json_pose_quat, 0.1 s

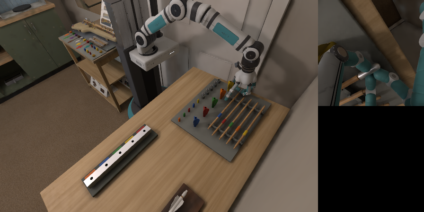R 724 152 21, 5 0 -100, 99 10 5, 10, tips 0 -13 132, 101 -33 138, 7 10 133, -8 11 133, -102 -33 138. Base. Camera 977 -563 718, -55 34 -76, 63 76 -11
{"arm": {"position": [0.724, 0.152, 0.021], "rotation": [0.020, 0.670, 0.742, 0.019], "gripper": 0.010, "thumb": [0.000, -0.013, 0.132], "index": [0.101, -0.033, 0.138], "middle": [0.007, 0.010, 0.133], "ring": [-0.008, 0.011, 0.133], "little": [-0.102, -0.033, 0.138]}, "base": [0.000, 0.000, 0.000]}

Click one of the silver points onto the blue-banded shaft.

{"arm": {"position": [0.724, 0.153, 0.021], "gripper": 0.000, "thumb": [0.000, -0.011, 0.130], "middle": [0.006, 0.008, 0.131], "ring": [-0.007, 0.009, 0.131]}}
